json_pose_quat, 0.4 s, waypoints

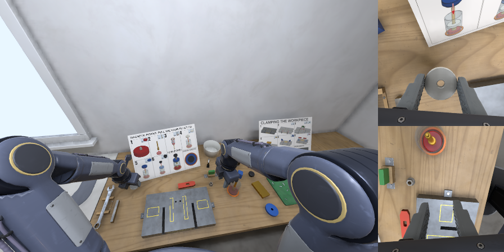R 404 -129 186, 1 0 -100, -93 -38 0, 34. L 408 331 97, 26 -1 -97, -4 -100 0, 47. Base. Camera 60 11 749, 81 5 -58, 7 -100 0
{"right": {"position": [0.404, -0.129, 0.186], "rotation": [0.000, -0.829, 0.559, -0.004], "gripper": 0.034}, "left": {"position": [0.408, 0.331, 0.097], "rotation": [0.002, 0.991, -0.019, 0.130], "gripper": 0.047}, "base": [0.000, 0.000, 0.000]}

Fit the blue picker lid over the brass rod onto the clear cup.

{"right": {"position": [0.404, -0.131, 0.186], "rotation": [0.001, -0.830, 0.558, -0.003]}, "left": {"position": [0.408, 0.330, 0.098], "rotation": [0.001, 0.991, -0.019, 0.130], "gripper": 0.037}, "base": [0.014, -0.109, -0.103]}
